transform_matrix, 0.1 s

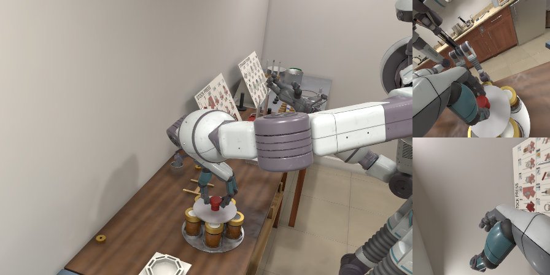R 497 -284 388, 24 66 71, 94 -35 1, 80, tips 21 7 153, 33 108 155, 9 108 155. L 584 282 131, 0 -1 -100, 97 25 0, 31, tips 25 -32 153, 34 -84 154, 8 -83 154. Base. Camera 307 1305 862, 27 -86 -43, -94 -33 7
right matrix: -0.256 0.936 0.242 0.497 -0.661 -0.352 0.663 -0.284 0.706 0.010 0.708 0.388; gripper: 0.080; thumb: 0.021 0.007 0.153; index: 0.033 0.108 0.155; middle: 0.009 0.108 0.155
left matrix: -0.248 0.969 0.001 0.584 0.969 0.248 -0.015 0.282 -0.014 -0.002 -1.000 0.131; gripper: 0.031; thumb: 0.025 -0.032 0.153; index: 0.034 -0.084 0.154; middle: 0.008 -0.083 0.154
base: 0.000 0.000 0.000

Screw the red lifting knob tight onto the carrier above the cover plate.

right matrix: -0.256 0.936 0.242 0.497 -0.660 -0.352 0.664 -0.283 0.706 0.010 0.708 0.388; index: 0.034 0.108 0.154; middle: 0.009 0.109 0.155
left matrix: -0.282 0.959 0.002 0.582 0.959 0.282 -0.015 0.282 -0.014 -0.002 -1.000 0.132; gripper: 0.016; thumb: 0.020 -0.058 0.145; index: 0.032 -0.072 0.151; middle: 0.009 -0.073 0.151
